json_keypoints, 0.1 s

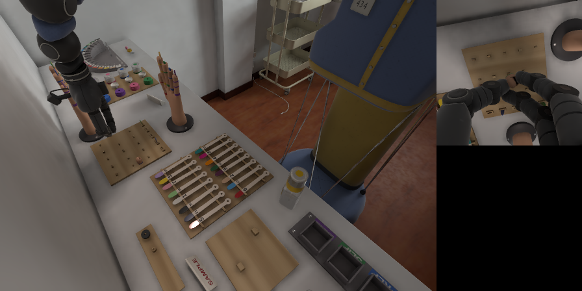R 900 -272 902, 3 -4 -100, -15 -99 4, 0, tips 0 -11 174, 15 18 178, -15 -2 173. Base. Camera 853 332 1365, -32 -58 -75, -85 53 -5
{"arm": {"points": [897.0, -266.4, 1021.8, 901.5, -261.8, 901.6, 898.5, -281.5, 902.4], "thumb": [0.0, -10.5, 174.3], "index": [15.2, 18.3, 178.4], "middle": [-15.2, -1.6, 172.6]}, "base": [0.0, 0.0, 0.000]}

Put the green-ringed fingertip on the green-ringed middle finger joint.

{"arm": {"points": [880.8, -267.8, 1053.2, 884.8, -264.8, 932.9, 878.7, -283.8, 933.9], "thumb": [0.0, 15.4, 159.1], "index": [15.2, -14.7, 162.5], "middle": [-15.2, -14.3, 165.4]}}
